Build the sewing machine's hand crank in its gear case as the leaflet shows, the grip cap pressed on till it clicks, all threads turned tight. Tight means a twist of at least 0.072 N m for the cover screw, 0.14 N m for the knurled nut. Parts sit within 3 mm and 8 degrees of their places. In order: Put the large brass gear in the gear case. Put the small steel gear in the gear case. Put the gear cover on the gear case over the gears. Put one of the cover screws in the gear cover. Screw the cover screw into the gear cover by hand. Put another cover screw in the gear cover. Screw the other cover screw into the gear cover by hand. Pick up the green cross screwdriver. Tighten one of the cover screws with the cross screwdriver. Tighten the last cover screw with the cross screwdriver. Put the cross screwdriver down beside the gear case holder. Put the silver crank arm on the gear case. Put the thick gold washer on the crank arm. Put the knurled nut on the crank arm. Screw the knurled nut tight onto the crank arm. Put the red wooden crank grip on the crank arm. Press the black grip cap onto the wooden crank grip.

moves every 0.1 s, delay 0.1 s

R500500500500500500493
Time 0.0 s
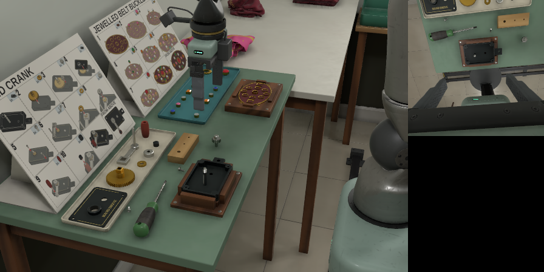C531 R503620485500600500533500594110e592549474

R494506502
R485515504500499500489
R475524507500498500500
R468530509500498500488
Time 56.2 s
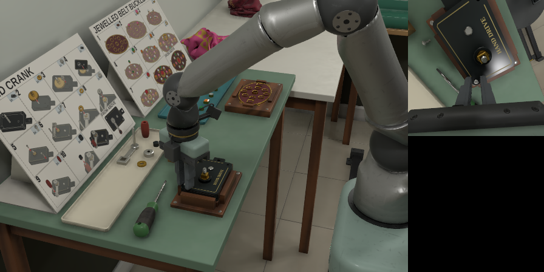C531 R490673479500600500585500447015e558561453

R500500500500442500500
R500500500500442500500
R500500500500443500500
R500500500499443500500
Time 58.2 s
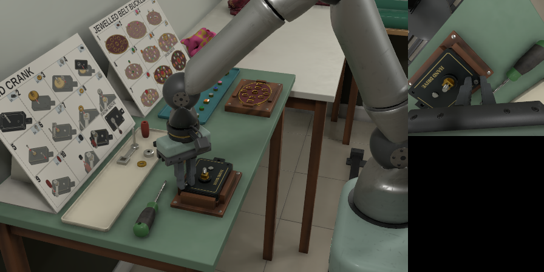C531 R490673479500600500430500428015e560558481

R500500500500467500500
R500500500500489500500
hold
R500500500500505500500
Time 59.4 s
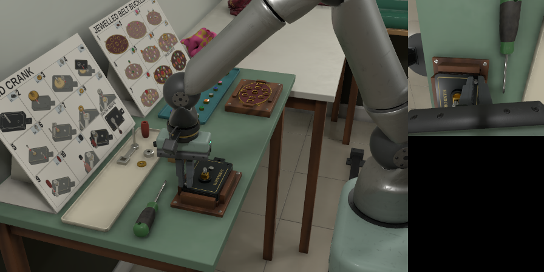C531 R490673479500600500409500540008e560558474

R500500500500557500500
R499500500500557500500
R499500500500558500500
R499500500500558500500
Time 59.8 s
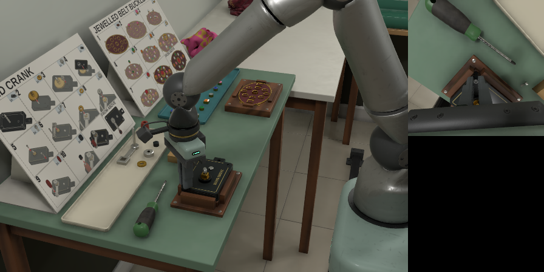C531 R490673479501600500474500597008e560558470

R499500500500558500500e499502486
R499501500500558500500
R499501500501558500500
R499501500501557500500
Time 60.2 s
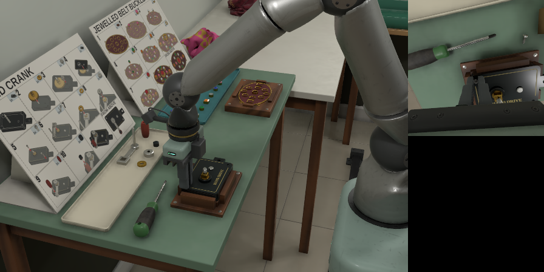C531 R490673479501600500560500580008e559559464

R500501500500557500500
R500501500500558501500
R500501500501558500500
R500501500500558500500e497505481
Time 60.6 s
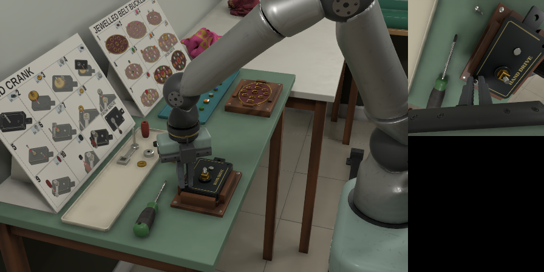C531 R490673479500600500600500503008e559560458

R500501500500558500500
R500501500501558500500
R500501500501557500500
R500501500500553500510
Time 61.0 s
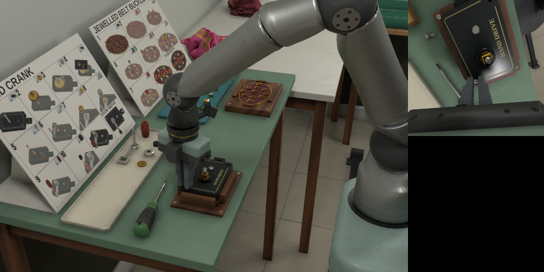C531 R490673479500600500565500424008e558562450

R500501500500533500508
R500501500500511500500
hold
R500500500500496500500
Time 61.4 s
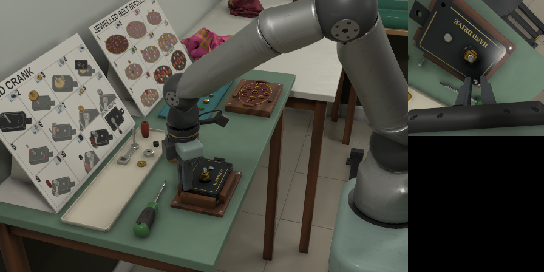C531 R490673479500600500540500408016e557564447

R500500500500475500500
R500500500500452500500
R500500501500443500500
R500500500500442500500
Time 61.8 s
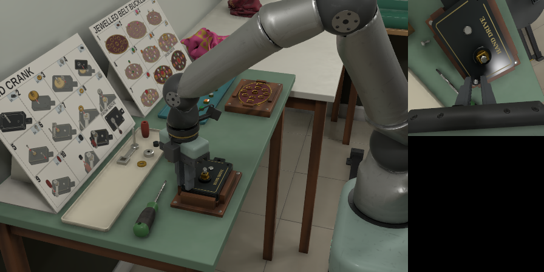C531 R490673479500600500585500448016e558561453

R500500500500443500500
R500500500500443500500
R500500500500442500500
R500500500499442500500e501498512
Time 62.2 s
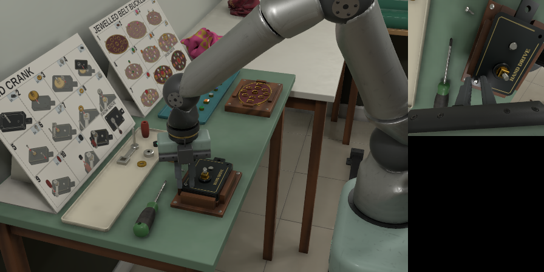C531 R490673479500600500594500534016e559559461

R500500500499442500500
R500500500500442500500
R500500500500443500500
R500500500500443500500
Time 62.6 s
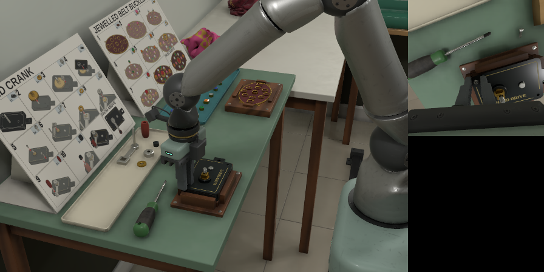C531 R490673479500600500532500595016e560559466

R500500500500442500500
R500500500500442500500
R500500500500442500500
R500500500500443500500
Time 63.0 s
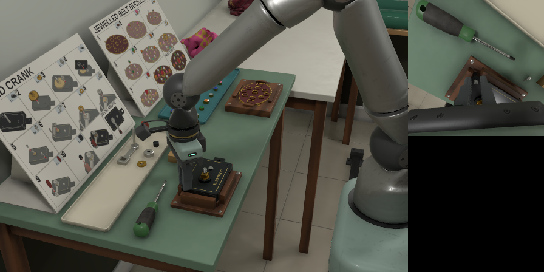C531 R490673479500600500446500584016e560558472

R500500500500442500500
R500500500500442500500
R500500500500442500500e500500507
R500500500500443500500
